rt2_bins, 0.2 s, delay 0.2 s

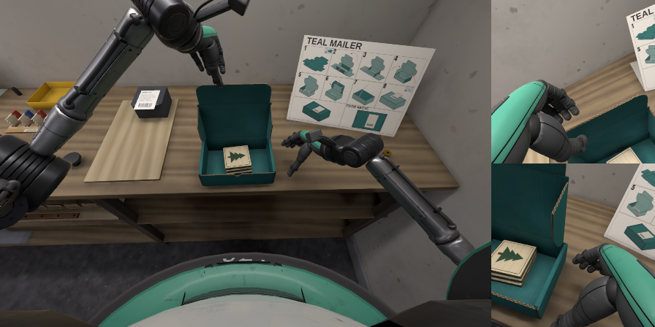R 427 -138 959, 0 47 -88, 100 0 1, 93, tips 15 -7 125, 21 101 126, 4 101 125, -12 102 122, -28 101 104. L 513 52 1172, 11 -20 -97, -99 -2 -11, 31, tips 15 -24 124, 21 -70 125, 4 -70 125, -12 -71 122, -27 -72 109. Base. Head -1 55. Camera 78 -1 1437, 57 -1 -82, -2 -100 0

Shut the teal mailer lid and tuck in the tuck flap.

0 152 123 126 144 129 142 0 128 125 128 128 130 128 128 131 128 128 131 128 128 130 127 128 128 128 128 128 128 171 128 128 128 128 128 128 128 128 128 128 128 128 128 128 128 128 128 128 128 128
